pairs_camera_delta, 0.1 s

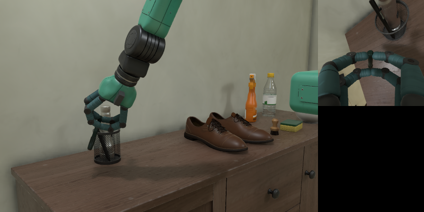R -159 50 827, -50 76 41, 86 38 35, 6, tips 19 -11 131, 18 10 131, -18 6 130, -18 -6 130. Camera 329, -1 -98 -17

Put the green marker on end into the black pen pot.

position x=+5 y=-19 z=+16 rotation rx=+9.5 ry=-6.0 rz=-1.1 grip=-6 thumb thumb_x=+0 thumb_y=+3 thumb_z=-2 index index_x=+0 index_y=-6 index_z=-3 middle middle_x=+0 middle_y=-4 middle_z=-2 ring ring_x=+0 ring_y=+4 ring_z=-2
